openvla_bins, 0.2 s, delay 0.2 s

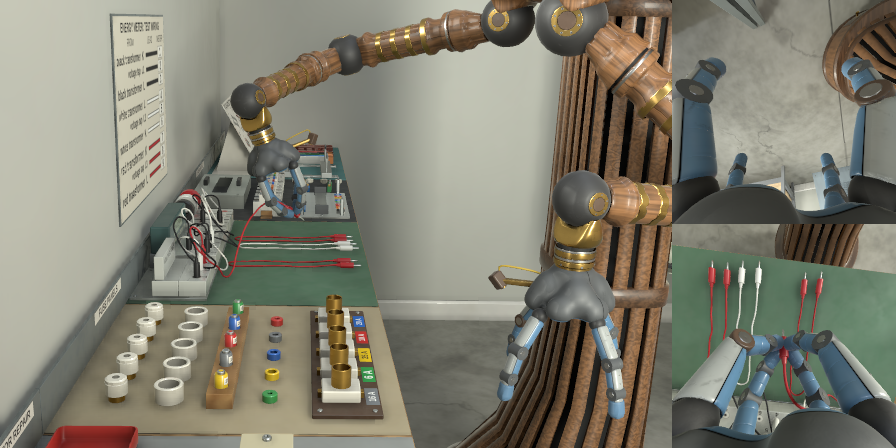R -106 -36 1902, 35 89 30, -54 45 -71, 10, tips 0 -14 176, 12 0 175, 2 16 176, -16 -2 176. L 349 236 1212, -3 97 26, -47 -24 85, 195, tips 0 110 179, 110 0 179, 0 -110 179, -110 0 179. Base. Camera 576, 3 -97 -25

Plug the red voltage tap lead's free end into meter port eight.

101 120 136 123 125 157 0 128 131 127 125 127 126 128 125 127 131 128 126 128 128 128 128 128 128 255 128 128 128 128 128 128 128 128 128 128 128 128 128 128 128
